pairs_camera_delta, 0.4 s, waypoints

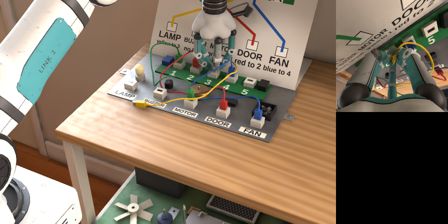R 115 -127 1302, 4 78 62, -46 56 -69, 13, tips 0 -12 147, 17 -4 150, 8 13 147, -8 13 147, -13 -3 148. Base. Camera 1583, -4 -78 -62

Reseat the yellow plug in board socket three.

position x=+0 y=-2 z=-1 rotation rx=+0.1 ry=+0.0 rz=-0.1 grip=+25 thumb thumb_x=+0 thumb_y=-17 thumb_z=-1 index index_x=+8 index_y=-4 index_z=-1 middle middle_x=+7 middle_y=+9 middle_z=+0 ring ring_x=-7 ring_y=+8 ring_z=+0 little little_x=-10 little_y=-4 little_z=+0 | base forward=+0 left=+0 turn_left=+0.0
